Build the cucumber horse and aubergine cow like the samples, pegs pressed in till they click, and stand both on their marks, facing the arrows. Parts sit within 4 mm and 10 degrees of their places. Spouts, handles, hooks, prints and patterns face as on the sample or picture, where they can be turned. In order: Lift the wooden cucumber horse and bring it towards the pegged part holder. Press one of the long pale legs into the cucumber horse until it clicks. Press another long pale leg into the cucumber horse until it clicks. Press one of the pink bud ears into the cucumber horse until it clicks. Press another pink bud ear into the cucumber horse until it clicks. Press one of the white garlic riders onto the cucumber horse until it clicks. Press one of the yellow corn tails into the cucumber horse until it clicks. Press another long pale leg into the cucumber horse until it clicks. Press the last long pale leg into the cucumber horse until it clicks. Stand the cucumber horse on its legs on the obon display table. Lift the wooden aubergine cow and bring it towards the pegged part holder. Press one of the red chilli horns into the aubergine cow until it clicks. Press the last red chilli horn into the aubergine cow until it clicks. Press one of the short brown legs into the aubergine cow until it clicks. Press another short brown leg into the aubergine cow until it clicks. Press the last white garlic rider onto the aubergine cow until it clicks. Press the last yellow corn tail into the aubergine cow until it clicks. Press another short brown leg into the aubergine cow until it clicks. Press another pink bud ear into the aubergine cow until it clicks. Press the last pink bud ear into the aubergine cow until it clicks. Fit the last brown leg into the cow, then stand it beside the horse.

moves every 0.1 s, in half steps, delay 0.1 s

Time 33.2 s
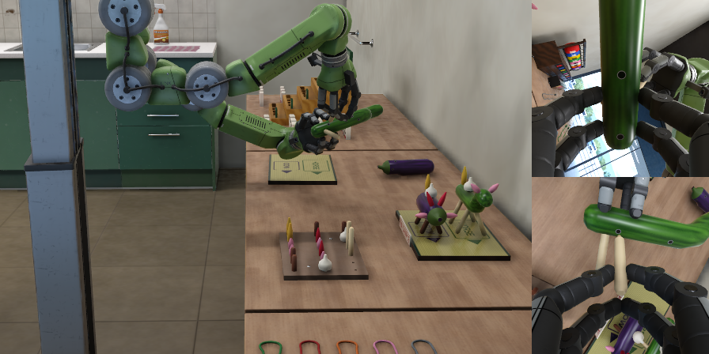C516 R545588708516589542574461555006t518490646i518511646m482506645r482495645e465566676 L537602727534464413465409524028t519522646i518477646m482478646r482522646e449586775

R491506507
R493508508
R496508509
R496508509
hold
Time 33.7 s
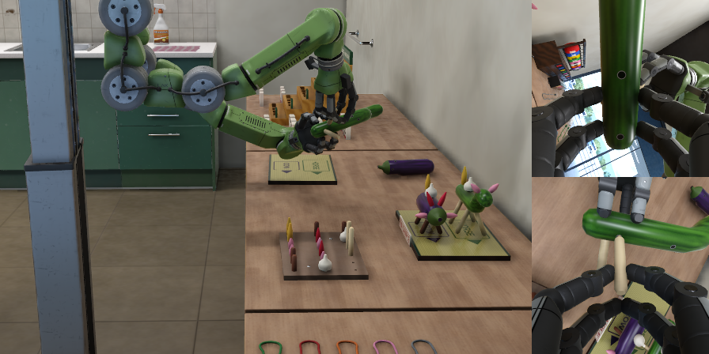C516 R544590710518589542574460554006t518490646i518511646m482506645r482495645e464568677 L537602727534464413465409524028t519522646i518477646m482478646r482522646e449586775

R497500503
hold
hold
Rt500513494i500481491m500483491r500517491
R497500503t500520489i500471484m500473484r500527483
R495506507t500522488i500469482m500471482r500529481
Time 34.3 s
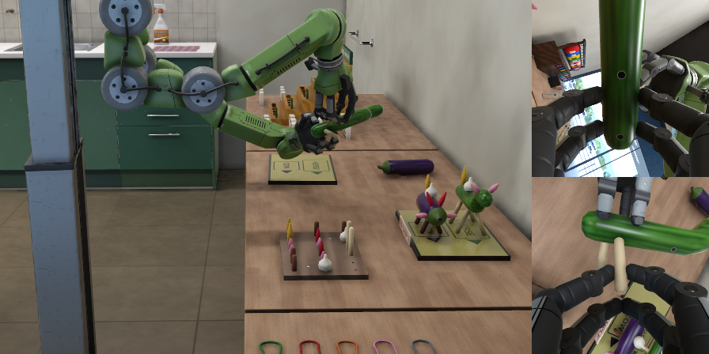C516 R544591710518589542574460554005t518490646i518511646m482506645r482495645e464569677 L537602727534464413465409524028t519522646i518477646m482478646r482522646e449586775

R494510509
R494512510i500469482m500471482
R493514512r500529481
R492512510
L500492496
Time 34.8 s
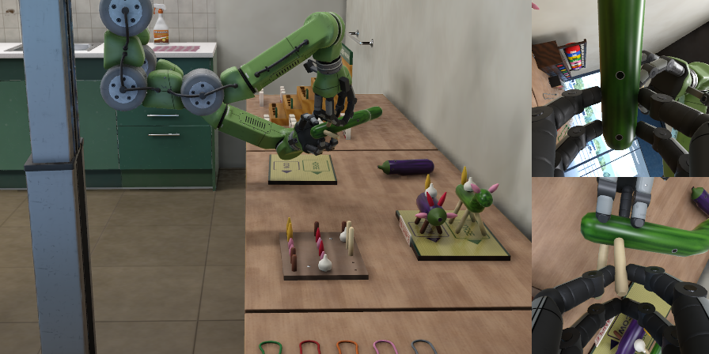C516 R543592712518589542574459554004t518491645i518511646m482505645r482496645e463570678 L536603728534464413466409524028t519521645i518477646m482477646r482521645e449586775

hold
Lt500477490i501534485r500468485
R496506505t501516492i500476487m500478487r500523486
R497500501t500506498i500491497m500492497r500508497
R497494497t500499500i500500501m500501500r500499500
R497496497t500499500i500501500m500501500r500499500
Rt500498499i500501499m500501499r500499499
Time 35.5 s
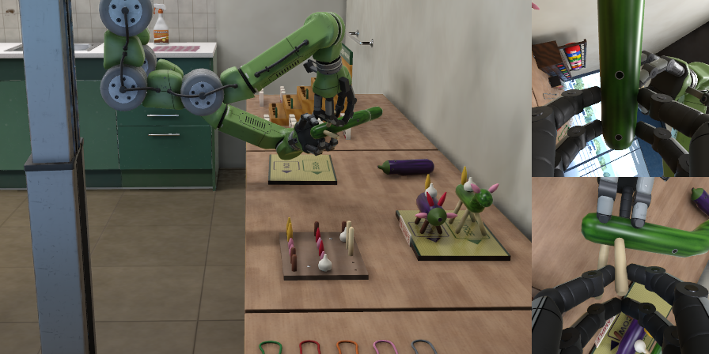C516 R543592711518589542574460554008t518489646i518513647m482507646r482494646e463570678 L537603728534464413466409524028t519521645i518477647m482477646r482521645e449586775

R497500501i500502499m500501499r500498499
R498496499t500494500i500505500m500507500r500493500
R501486487t500493501i500507501m500509501r500489501 Li501535484m501534485
R503476471t501495501m500509501
R504474448497502501500i500501500r500494501
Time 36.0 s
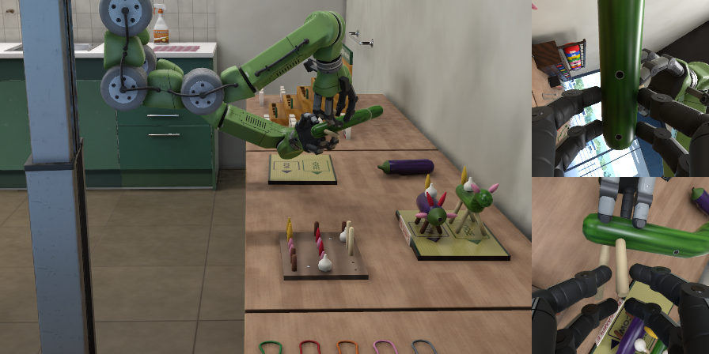C516 R544590710518589542574460554020t518483646i518519646m482515646r482486646e464568677 L537602727534464413465409524028t519521645i518477647m482477647r482521645e449586775

R501482427495506502500 L496500500
R492512419486514507500i500499500r500498500 L493508508509500499500
R483546420476520512500 L487516516522500498500
R476568426470526516500 L485518522541500495500
R476572430468530515500 L484518524556502490500
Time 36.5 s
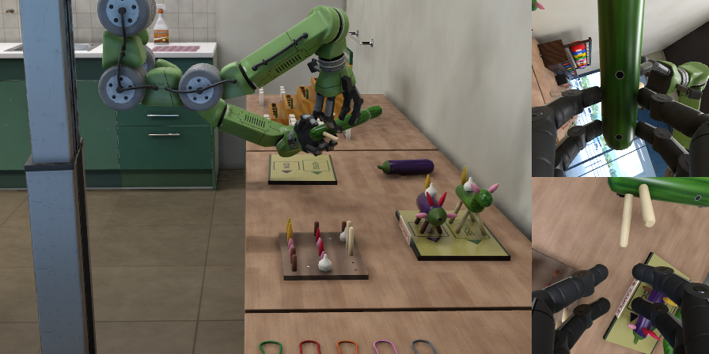C516 R543594690516594529582471549021t519482646i518519646m482518646r482481646e461567673 L535605729534473410465407514028t519521645i518477647m482477647r482521645e446585777

R475576434466532514500e480516503 L485516522565506489500e486490507
R475580434465530512500 L487518521568510491500
R476582436466530510500 L488518519569512489500
R475584438465532507500 L488518519569514489500
R476584441465532505500 L487518516567520490500
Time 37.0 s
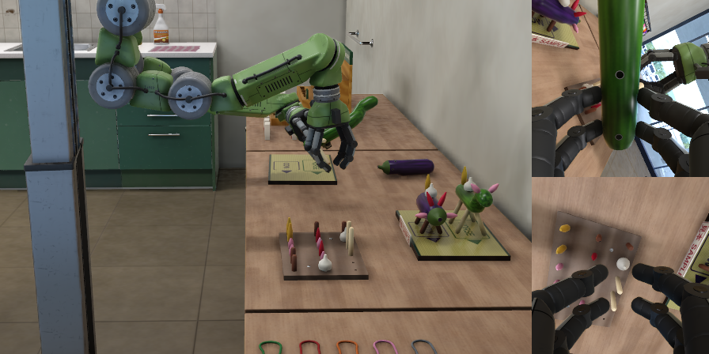C516 R537615672509600497595493529021t519482646i518519646m482518646r482481646e456574674 L532612735527526407455418464028t519521645i518477647m482477647r482521645e441581778

R476586443464530503500 L487518516566522492500
R477586445465528501500 L490518515565526494500i501535484m501535484r501469486
R477590450470526501500 L490518515566528496500
R483586463478518500500 L488520513563530499500
R490580477 L488520513562532501500
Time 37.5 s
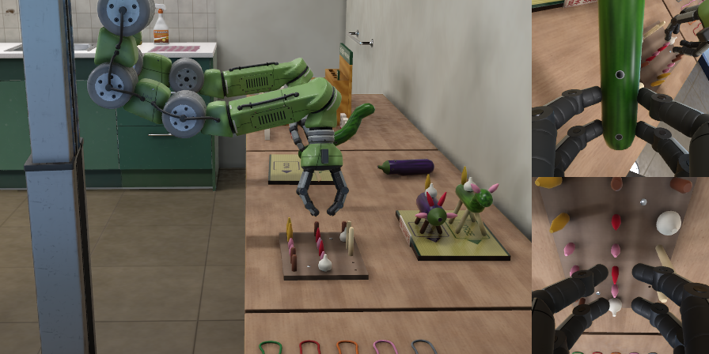C516 R531638656501594467600500505021t519482646i518519646m482518646r482481646e453585675 L529619740511574434440452436028t519521645i518477647m482477646r482521645e446574774

R494562489496502499500 L489522511561534503500
R495540496 L489522511561536505500
R497518501 L489524511558538511500
L489524511558538512500
L490526509556538516500
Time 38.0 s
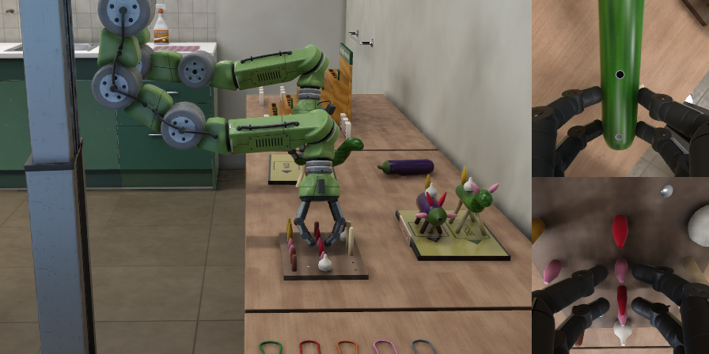C516 R530651654501593464600500502021t519482646i518519646m482518646r482481646e452589674 L526626745491598482421482442028t519521645i518477647m482477646r482521645e456568764

L491528507555538518500
L491530507552538521500
Re503498499 L491534507549536524500e546502445
Re503496499 L491540507536526519500t500478491i501535483m501535484r501469486e534512458
L491542505522516511500
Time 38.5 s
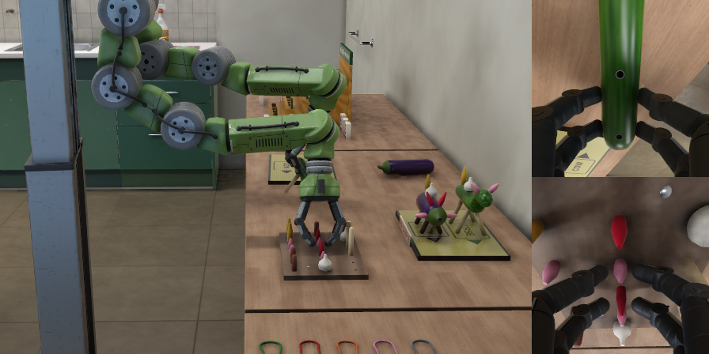C516 R530651654501593464600500503021t519482646i518519646m482518646r482481646e452588674 L524635748475591534407488465028t519521645i518477647m482477646r482521645e468567751

L493534506509508504500
R497498503 L497524503
hold
L497502501
hold
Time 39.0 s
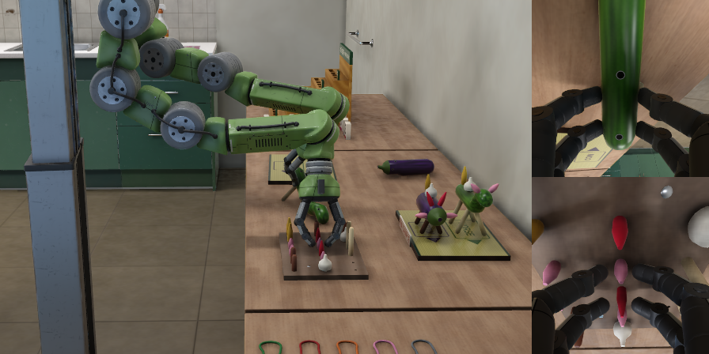C516 R530650654501593464600500503021t519482646i518519646m482518646r482481646e452588674 L523641749474587541406487469028t519521645i518477646m482477646r482522645e469569749

hold
Lt500483493i501527488m501527489r501476490
Lt500494498i500510497m500510497r500491497
Lt500501500i500499500m500499500r500501500
L497500501501500498500t500501500
Lt500501500i500498500m500498500r500501500
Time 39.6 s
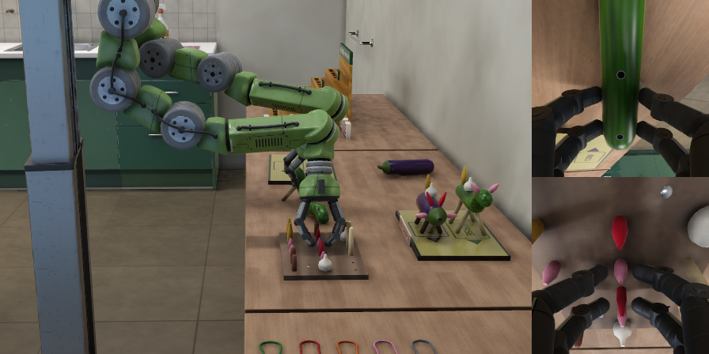C516 R530651654501593464600500503021t519482646i518519646m482518646r482481646e452588674 L523641749474587541406487469032t519523646i518476647m482476647r482524646e469569749

L498500499498500499500t500502500i500498500m500498500r500501500
L501504487493500497500t500505500i500494500m500494500r500505500
L507508473485498494500t500510501i500491500m500491500r500510501
L512514455468496489500m500492500
L514518443450494484500
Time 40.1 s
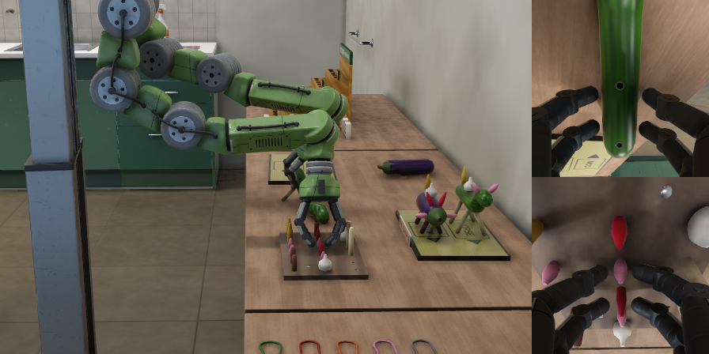C516 R530651654501593464600500503021t519482646i518519646m482518646r482481646e452588674 L525643744477591534406488469047t519531646i518468647m482469647r482531646e468570750

L514522439439492480500
L517524438435492478500
L517524438437492479500
L516522440442492479500
L515520448457494485500
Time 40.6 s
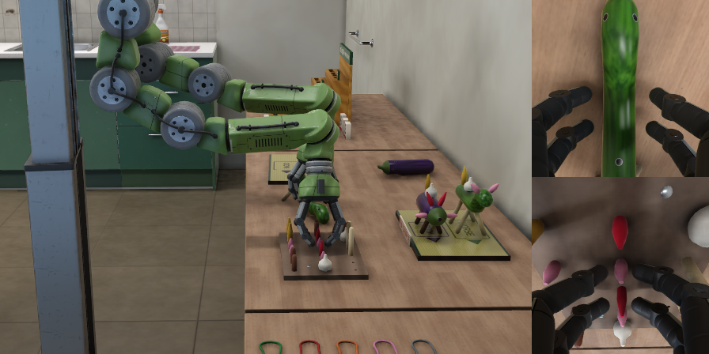C516 R530650654501593464600500503021t519482646i518519646m482518646r482481646e452588674 L530649726493598482406488469053t519534647i518465647m482465647r482534647e459580758

L511516461473496491500
L505506478
L499502493
L498498499499500497500
hold
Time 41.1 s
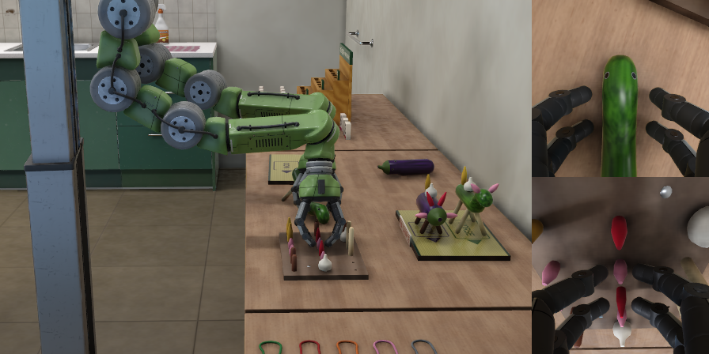C516 R530651654501593464600500503021t519482646i518519646m482518646r482481646e452588674 L532652719499594466406488468053t519534647i518465647m482465647r482534647e458582759

hold
L497498503499500497500t500497500i500503500m500503500r500497500
L499496504500498496500t500495500i500505500m500505500r500495500
Lt500495500i500505500m500505500r500495500
Lt500495500i500505500m500505500r500495500
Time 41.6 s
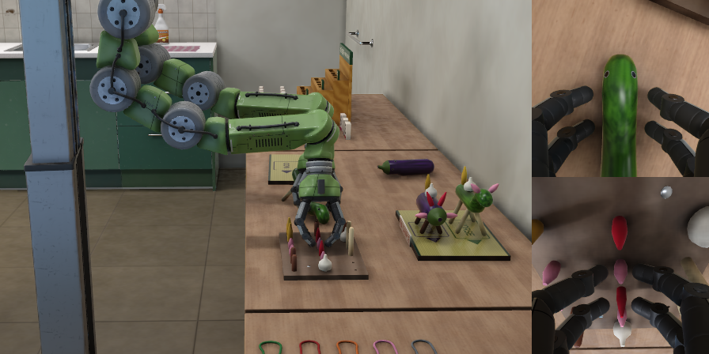C516 R530651654501593464600500503021t519482646i518519646m482518646r482481646e452588674 L533652719502594466406490468046t519531647i518468647m482468647r482531647e457583759

Lt500495500i500505500m500505500r500495500
Lt500495500i500505500m500505500r500494500
Lt500495500i500505500m500505500r500494500
Lt500495500i500505500m500505500r500494500
Lt500495500i500505500m500505500r500494500
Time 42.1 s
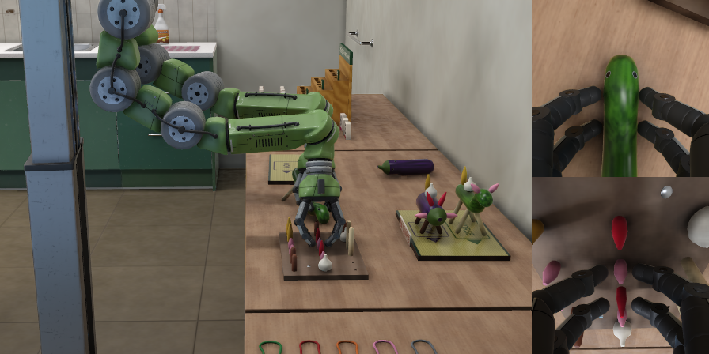C516 R530651654501593464600500503021t519482646i518519646m482518646r482481646e452588674 L533652719502594466406490468032t519523647i518475647m482475647r482524647e457583759

Lt500496499i500506498m500506498r500494498
Lt500487495i500519493m500520493r500481493
Lt500479491i500531486m500531486r500469486
Lt500476489i500534484m500535483r500466483
Lm500534484
hold
Lt500478490r500467484
Rt500502500i500498500m500499500r500502500
R497500501t500504500i500495500m500496500r500504500
R499502502r500504500
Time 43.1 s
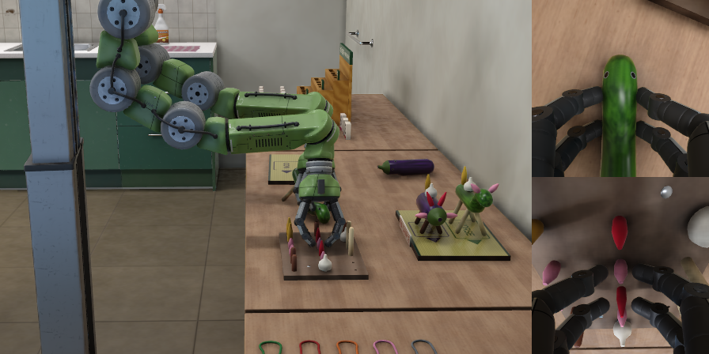C516 R530651654501593464600500503019t519483646i518518646m482518646r482482646e452588674 L533652719502594466406490468027t519520646i518477646m482477646r482521646e457583759

Rt500504500i500495500r500505500
Rt500504500i500495500m500496500r500505500
Rt500504500i500495500r500505500
Rt500499500i500500499m500496501r500505500
Ri500500499m500496500r500505500
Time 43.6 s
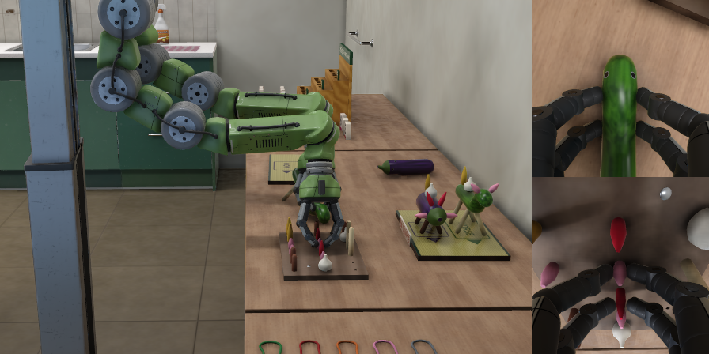C516 R530651654501593464600500503010t519487647i518513647m482512646r482489646e452588674 L533652719502594466406490468027t519520646i518477646m482477646r482521646e457583759

Rm500496500r500505500
Rm500495500r500505500
Rm500495500
Rm500499500r500501500
Rt500505499i500494498m500495497r500506497
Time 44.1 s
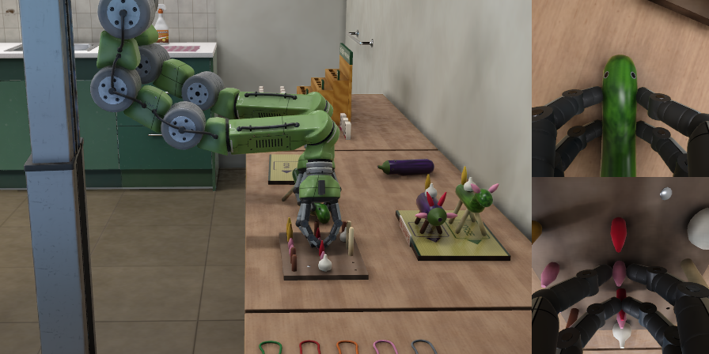C516 R530651654501593464600500503012t519485646i518513646m482507647r482494647e452588674 L533652719502594466406490468027t519520646i518477646m482477646r482521646e457583759

Rt500507497i500490496m500491495r500510495
hold
Rt500506498i500491497
R497496501i500491497m500491496r500510496 L497496501
R497488501i500490497r500510495 L497482501501500498500
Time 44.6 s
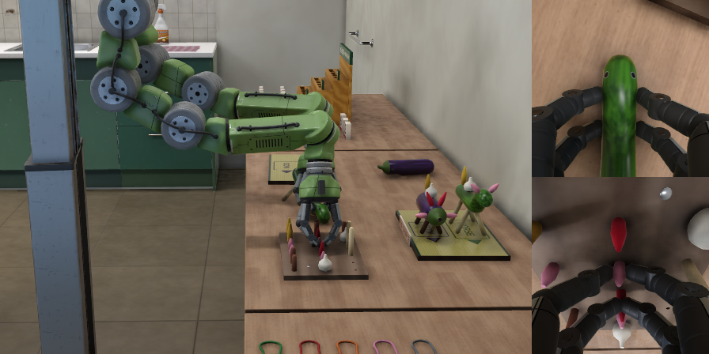C516 R530651654501593464600500503008t519487646i518512646m482507646r482495646e452588674 L533652719502594466406490468027t519520646i518477646m482477646r482521646e457583759

R497478501t500507497i500490496r500511495 L497470501502504494500
R499464504m500490495 L496466499506514481500
R500452511504502501500i500490496m500489495r500511495 L496470500509526467500
R508446538513508510500i500489496 L494478500513534456500
R515448569526514517500t500508497r500512494 L496486500517538453500
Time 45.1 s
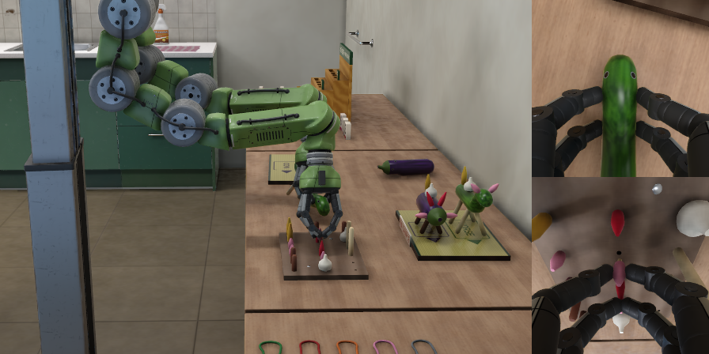C516 R530643656499594466600501502008t519487646i518511646m482507646r482495646e455584675 L533645719514594469402508480027t519520646i518477646m482477646r482521646e447587760

R524460591534518522500t500509496i500487494m500487494r500514493e585442508 L496502500521538453500
R525476603538520528500t500510496i500485493m500485493r500515492 L497516501524534456500
R524488607539522531500t500511496i500484493r500516492 L497524501521526465500
R519496607540522529500 L498524499513518477500
R513510602537520526500 L498522499507510488500
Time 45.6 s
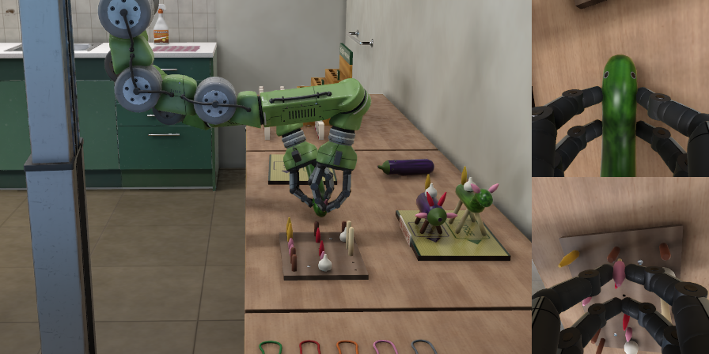C516 R536636681474596498596526488007t519488646i518511646m482506646r482496646e477572677 L533648719541589478411544514027t519520646i518477646m482477646r482521646e435594761

R506522593530516523500 L496520500
R496530569518510514500e531498508 Le501510498
R490530541
R488520519
R493506506
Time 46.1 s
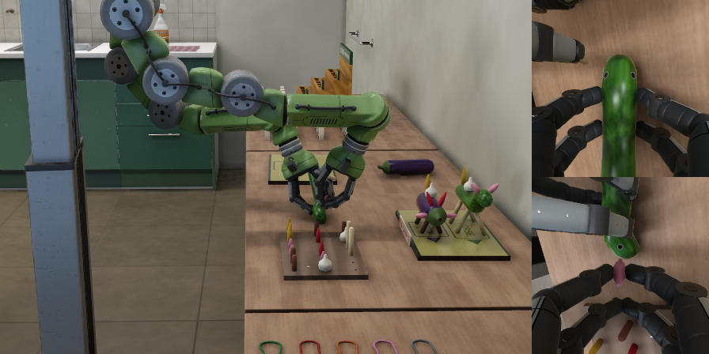C516 R536642700461591517590541485007t519488646i518511646m482506646r482496646e484572680 L533651719543588478413547517027t519520646i518477646m482477646r482521646e434596761

R497500501503502499500
hold
L498500499502500501500
hold
L497500501
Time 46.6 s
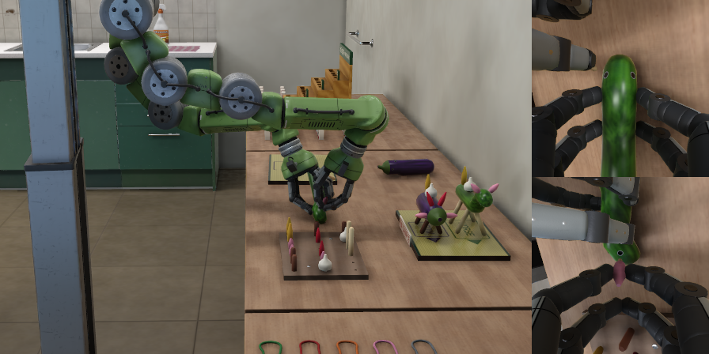C516 R536643700462591519590541485007t519488646i518511646m482506646r482496646e484573680 L533651719543588479413547517027t519520646i518477646m482477646r482521646e434596761

R497498501500498500500
R499500504498496506500
R500504506496494509500
R499504508
R497506507
